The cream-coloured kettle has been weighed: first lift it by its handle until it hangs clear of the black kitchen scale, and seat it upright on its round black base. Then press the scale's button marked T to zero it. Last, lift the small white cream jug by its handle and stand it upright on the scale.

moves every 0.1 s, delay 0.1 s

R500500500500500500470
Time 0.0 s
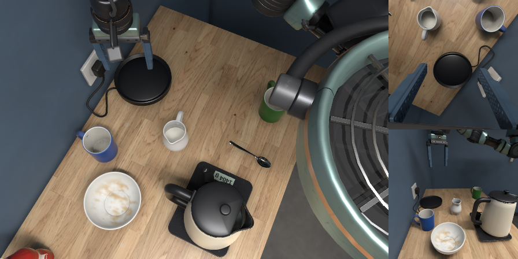C569 R467659347499600499400499497080e539615361

R503502496498502500500
R508505489495505501500
R514510481492509502500
R520514471488513502500
R525517464484516502500
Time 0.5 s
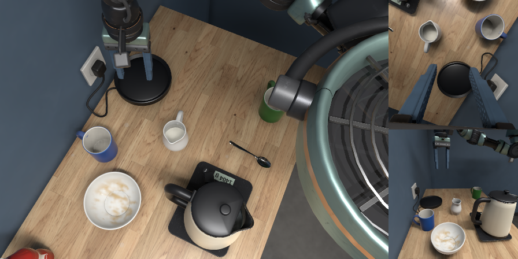C569 R471663340497599490400498508050e542617366

R527519460482518502500
R528519459482519502500
R529519459481519502500
R528519459481519502500
R527518459481519502500
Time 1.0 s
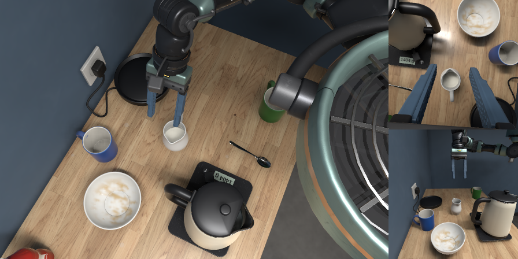C569 R487673319484591461409502542050e557630382

R522520462484517502500
R513523467488512501500
R504522475493507501500
R498518484
R497511492
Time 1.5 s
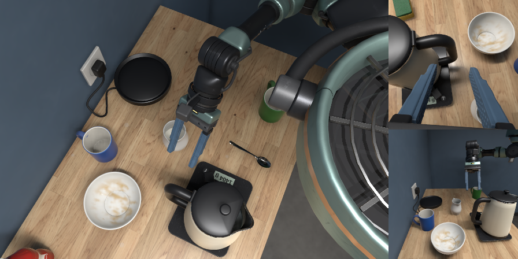C569 R495684301471580447421511560050e567644387

R499504497
hold
hold
R499501500
R498505498
R497510494
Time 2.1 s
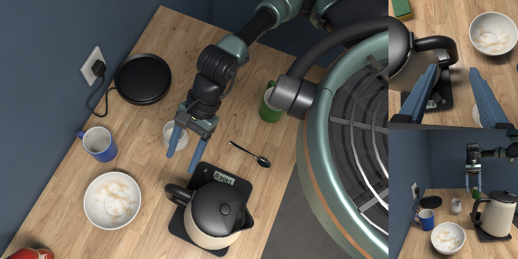C569 R494687300471580447421511560050e566646386

R494515490
R492520487
R492523485
R492524485
R491524484
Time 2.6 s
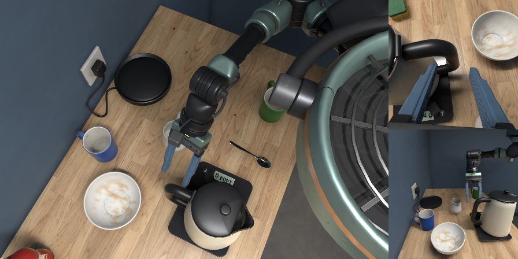C569 R491697293471580447421511560050e561650383

R491523484
R492522485
R493521487
R494516490
R496511493
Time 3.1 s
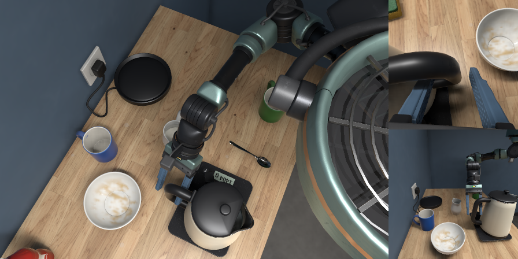C569 R486709285471580447421511560050e554656376

R498505497
hold
hold
hold
R500500500500499500460
R500500500500499500460
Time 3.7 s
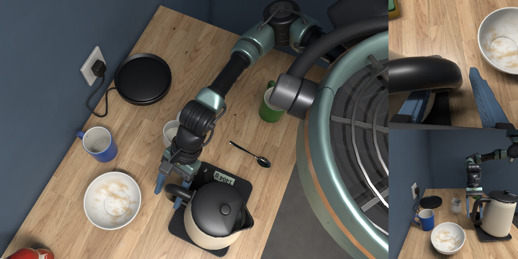C569 R486711283471580447421511560050e552657375

R500499500500500500460
R500499500500501500471
hold
R502499499
R502499499498500497500
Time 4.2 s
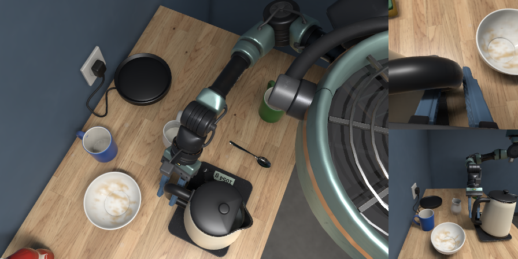C569 R485711284469580448421508560027e552657375

hold
hold
R502493500499499496500
R502484500499498497500
R501470502499498498500
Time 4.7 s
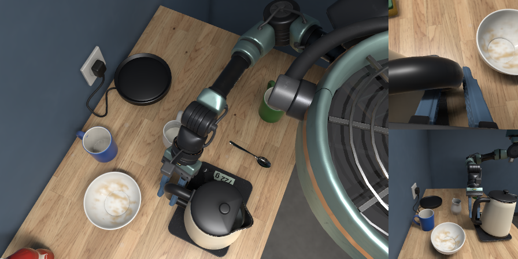C569 R486711284469580449420507560027e552656375

R503459508500499497500
R504458519500503496500
R505462531500507496500e515484514
R505468542499511496500e525490518
R506472547498513496500e529490518
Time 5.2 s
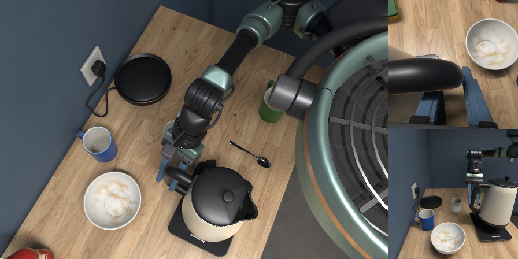C569 R486693292466582453422504562027e555647380

R505475550497514497500e532489517
R504478550497515497500e532489515
R502480551497516497500
R501481551497516497500
R499483552497516497500
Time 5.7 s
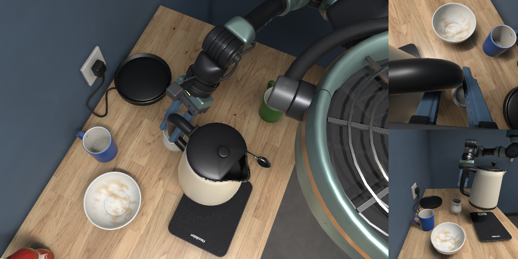C569 R487681319455581464442503581026e573641390

R498486553497516497500
R496488553496516497500
R495489554496516498500
R494492553496516498500
R493495553496516498500
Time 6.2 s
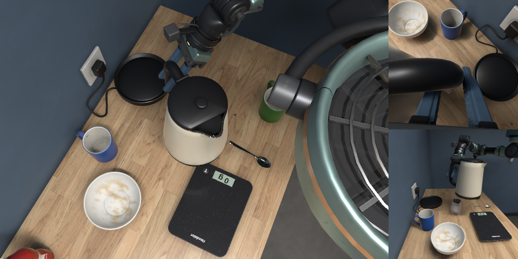C569 R484675349446582479469503595026e586637393

R492498552496516498500
R491502551496516499500
R490507549496515499500
R489511548495515499500
R487515545495514500500
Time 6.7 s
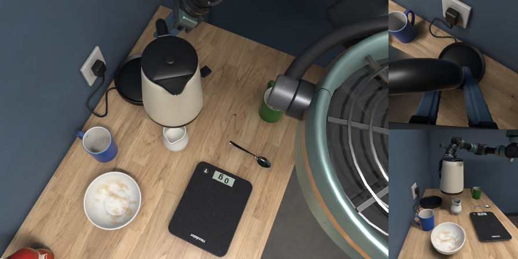C569 R478677378443582497498503600026e588637393

R486519542495514500500
R486522540495513500500
R486522538496512501500
R487524535496512501500
R488525530495510501500
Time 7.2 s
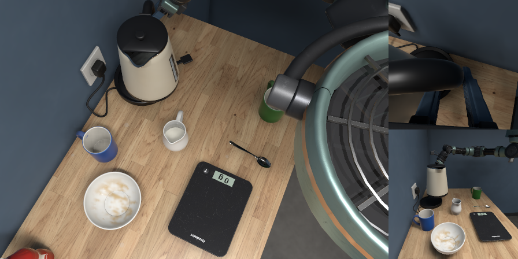C569 R469691403444582512524503597026e580642392

R492526520495507502500
R495524510496504502500
R498518502
R500510498
R501502496
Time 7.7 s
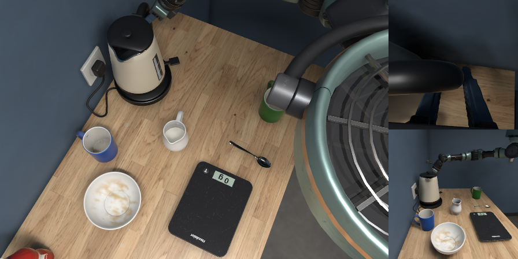C569 R465706415446582519536502593026e573649389

R502497497
hold
R502495497493501502500
hold
R502496498493500502500
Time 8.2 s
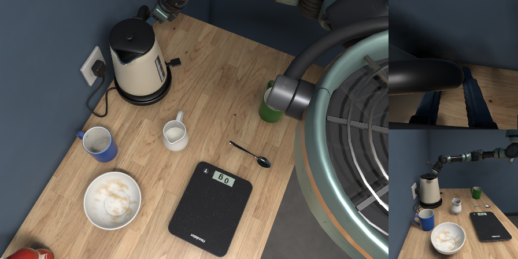C569 R464708414445582518536504593026e573650388

R502496498
hold
hold
R502495497494500501500
R502497498
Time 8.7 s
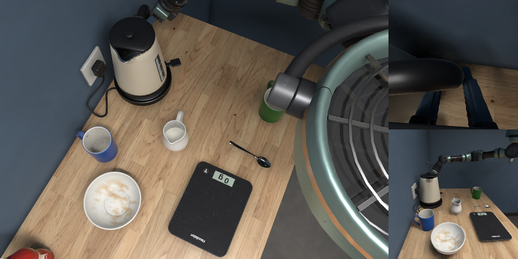C569 R464708414445582516536506593026e574650388

R502499498
R502501498
R502501498
R502500499
R502500498
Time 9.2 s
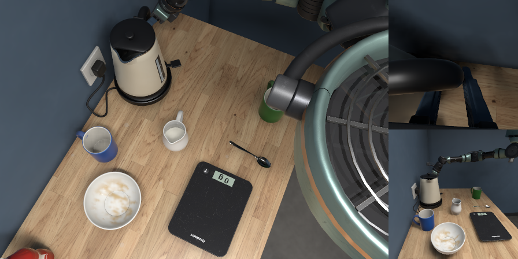C569 R465710414445582515536507593026e573651388

R502501497
R502502497
R502501498
R502504497
R502496498
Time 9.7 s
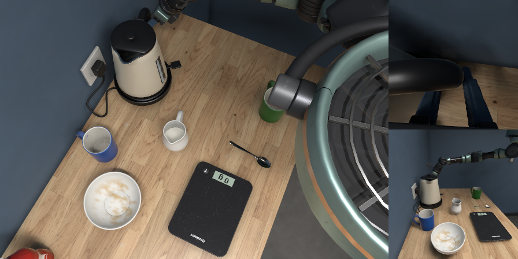C569 R465712415444582515536508593026e573652388

hold
hold
hold
hold
hold
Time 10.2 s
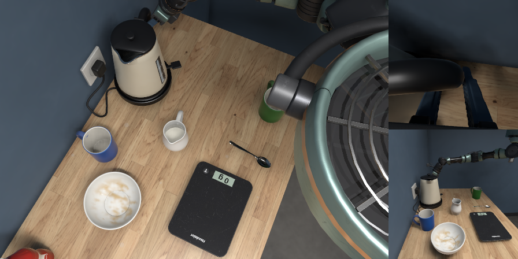C569 R465712414445582515536507593026e573652388

R501499498500500500521
hold
hold
hold
hold
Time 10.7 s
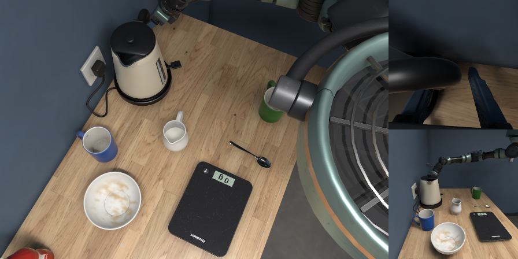C569 R465711414445582516536506593047e573652388

hold
R503498498
R506492498
R510485497
R515477495
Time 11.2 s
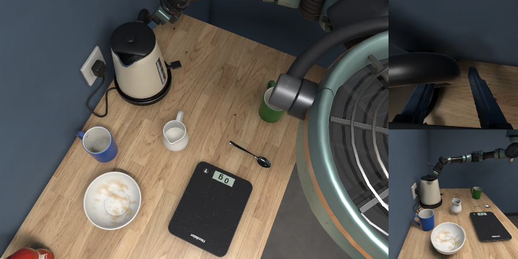C569 R466710414445582515536507593047e575651389

R520471495
R523466494500500500500
R522466493
R520470494
R516477495
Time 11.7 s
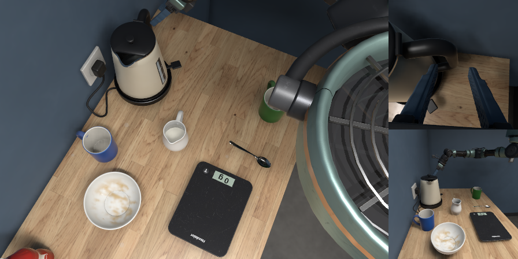C569 R477694411445582515536507593047e587644393

R511485496
R506491498
R502496500
hold
hold
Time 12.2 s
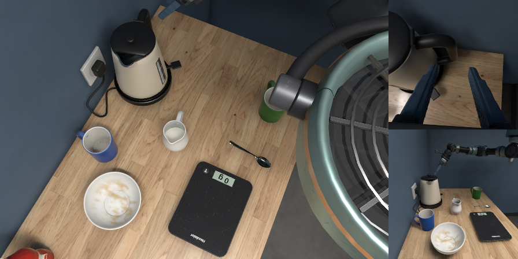C569 R482686409445582515536507593047e592640394

hold
R504501493500499500460
R509502485500497500460
R515504476501495500460
R519505467501494500500
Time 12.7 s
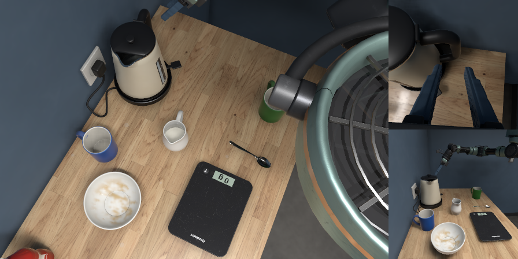C569 R484687406444582514534507594027e595640394

R522506460500493499500
R523508455500492499500
R523510454501491499500
R522511453501491499500
R520512452501491499500
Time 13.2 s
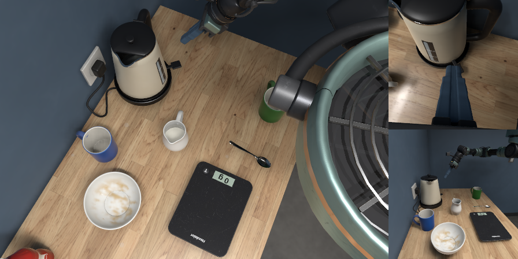C569 R496690384443582508520505598000e606642393

R517513452500491499500
R515515451500491499500
R513516451501491499500
R511517451500491498500
R509518451499491497500
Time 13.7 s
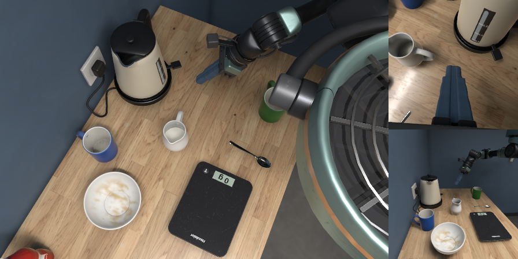C569 R506698357444583500504503600000e609647392

R507520451499490496500
R505521450499490496500
R503521451500491496500
R501522452500492498500
R499523453501493500500
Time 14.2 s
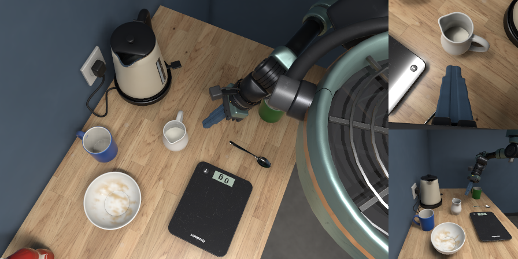C569 R510709330450586490486504599000e593654391

R497523456502493501500
R497526465502495503500
R498528475501497504500
R499523487
R500516495500499501500
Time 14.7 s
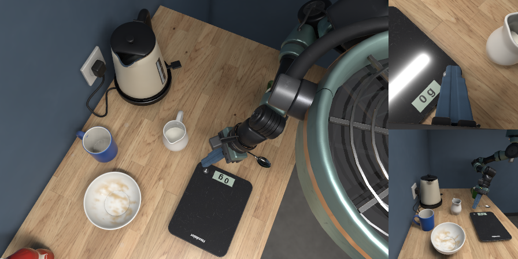C569 R509723309449585487476500597000e577668384

R500509499
hold
hold
hold
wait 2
R500502500
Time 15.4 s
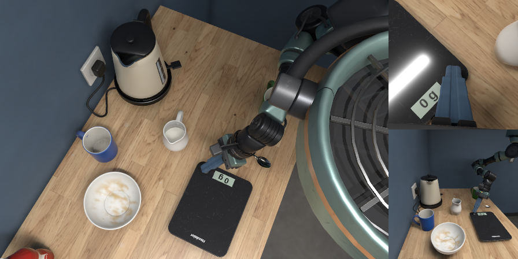C569 R509728307448584486475500597000e578670383

R500504500
R500505500
R500505500
R500505500
R500505500
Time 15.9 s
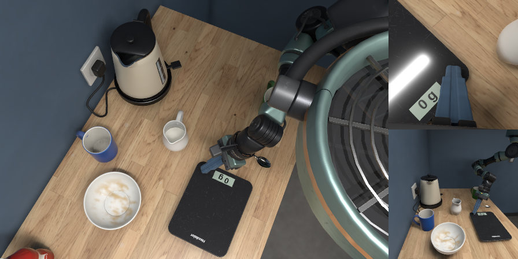C569 R509730307448584486475500597000e578671382

R500504500
R500504500
R500505500
R500506500
R500500500
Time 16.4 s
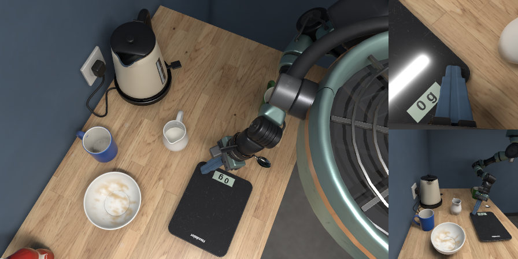C569 R509732307448584486475500597000e578672382

hold
hold
hold
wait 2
R500496499
R500491499
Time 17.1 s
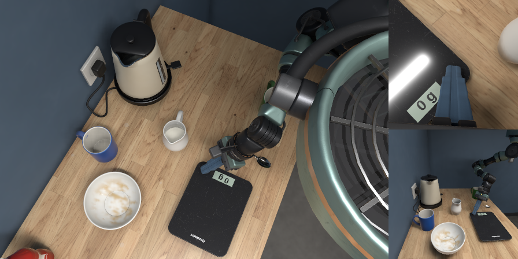C569 R509732307448584486475500597000e578672382

R500487500
R500486500
R500491500
hold
hold
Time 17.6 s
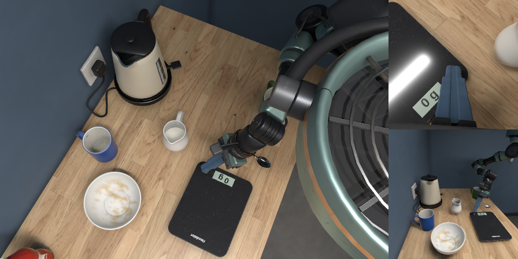C569 R509726307448584486475500597000e577670383

hold
R502495507500497500540
R504490515500492500540
R505484525499486500540
R507480532499481500529
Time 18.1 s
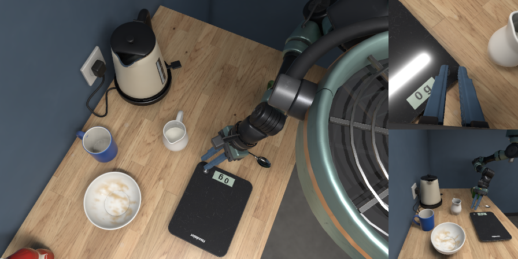C569 R511723312450584482466500594022e581665386

R506479534500479500500
R503479534500478500500
R499480531499479500500
R494482528499482501500
R491485526499483501500e509489500
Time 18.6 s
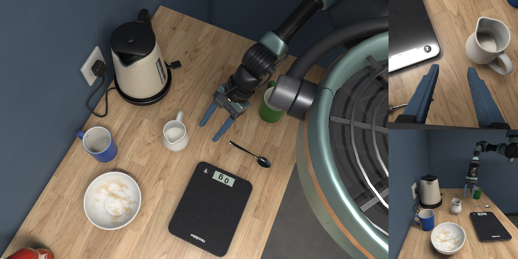C569 R512712330460584464433500575044e593629393

R489488527499481500500e509520503
R484493529499477500500e495533502
R478500530499474501500
R474507528499475501500
R475511524500479500500
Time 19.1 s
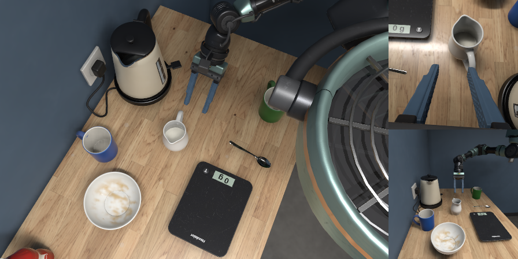C569 R502708346477583449409501542044e591637393

R482510517500485500500
R489507510500491501500
R495504505
hold
hold
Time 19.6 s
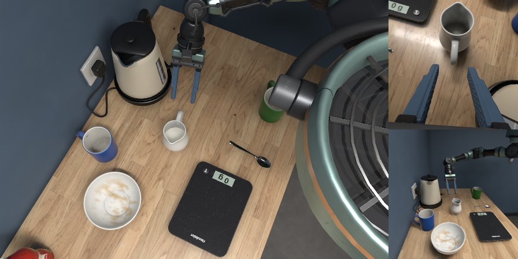C569 R495712353487582445403500523044e577644390

R499505497
R498512493
R497518489
R497522486
R496524484
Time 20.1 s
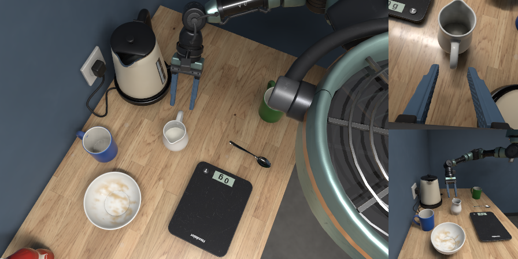C569 R494718349487582445403500523044e575646390

R496523485
R497517489
R498512493501500500500
R499506496
hold
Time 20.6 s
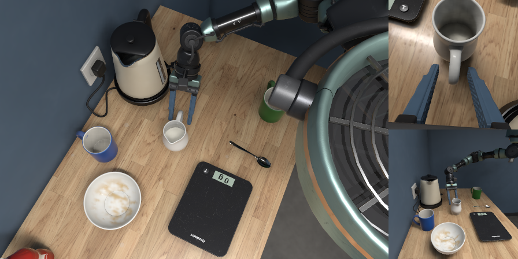C569 R492727343487583445403500523044e572652388

hold
hold
R500499500500500500460
R500499500500500500460
R500500500500500500462
hold
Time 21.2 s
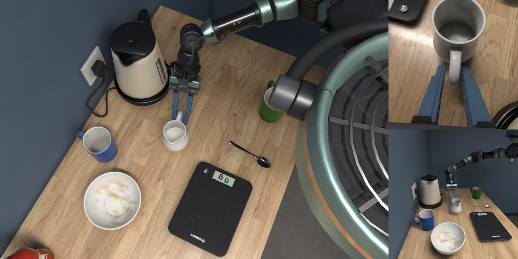C569 R492727342487583446403500523017e572652388

hold
hold
hold
hold
R500493500
R500485500
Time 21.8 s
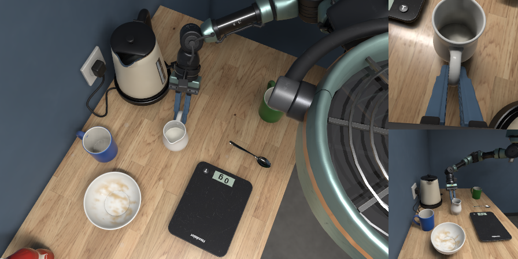C569 R492727342487583446403500523013e572652388

R501473497
R503466493499501500500
R509467481499503500500
R516473467499505501500
R520482458499506501500
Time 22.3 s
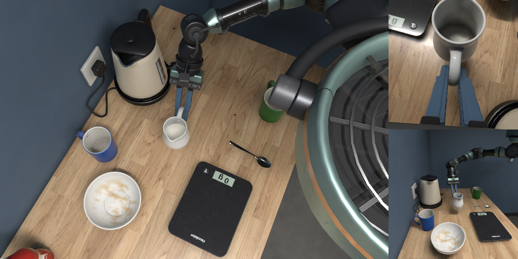C569 R495713336485583447404500526013e576641391

R522489455499506500500
R523493453498507499500
R523496453498507499500
R523497453499507500500
R523499454500507500500
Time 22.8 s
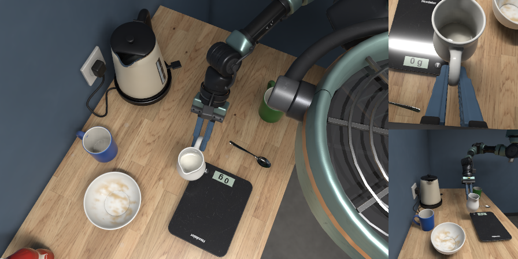C569 R508708311478583449408500539013e575630390

R522504454499506500500
R521509458498506500500
R515517470498504500500
R508524483499502500500
R503523493
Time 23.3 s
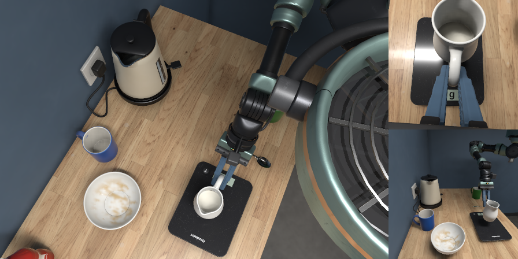C569 R518713291473583451412500548013e565633387

R501516498499501500500
R500507501
R500501501
hold
hold
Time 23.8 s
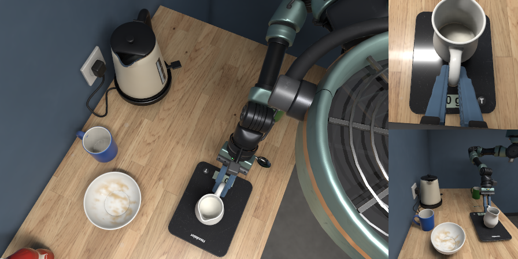C569 R519720290473583451413500549013e564642386

R500500500
R500502500
R500504500
R500505500
R500505500
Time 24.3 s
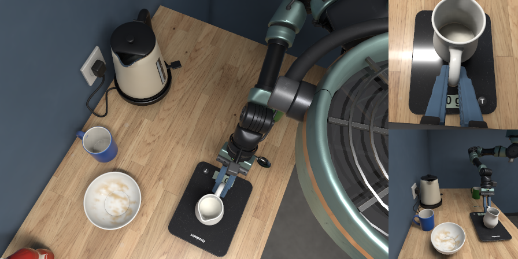C569 R519722290473583451413500549013e564643386

R500504500
R500499500
R500499500500500500500
hold
hold
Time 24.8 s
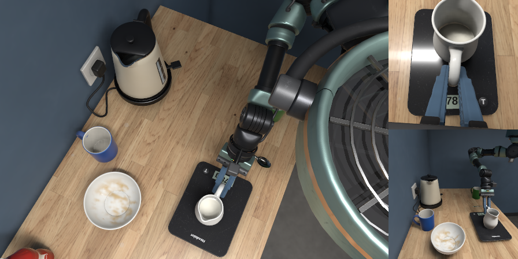C569 R519723289473583451413500549013e564644386

hold
hold
R500499500500500500532
R500500500
hold
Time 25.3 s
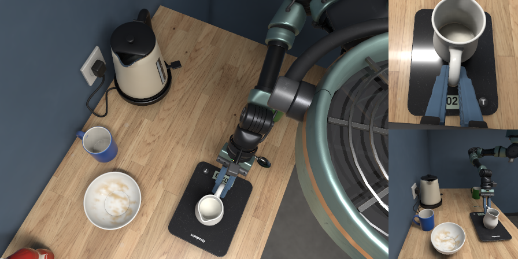C569 R519723289473583451413500549017e564644386

hold
hold
R501496503
R504489507
R507479512
